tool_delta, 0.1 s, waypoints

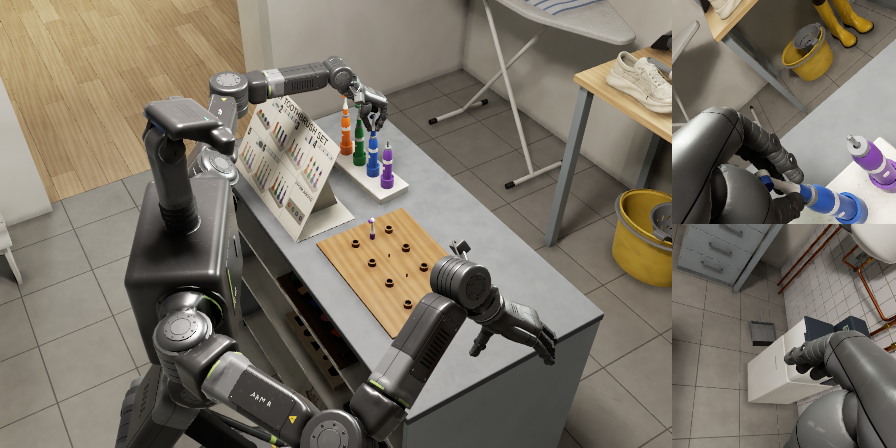R 271 1009 763, 0 100 0, 100 0 4, 96, tips 15 -12 123, 21 106 124, 4 106 125, -13 107 122, -28 104 102. L 75 1197 1698, -1 100 1, -92 0 -40, 4, tips 15 -35 124, 24 -54 125, 6 -54 125, -10 -43 56, -22 -42 51. Base. Camera 1398, -2 68 73, 100 3 0

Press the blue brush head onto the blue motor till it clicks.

R501500500500500500500 L500501502500500500498t500501500i500499500m500499500r500500500l501500500 B500500500
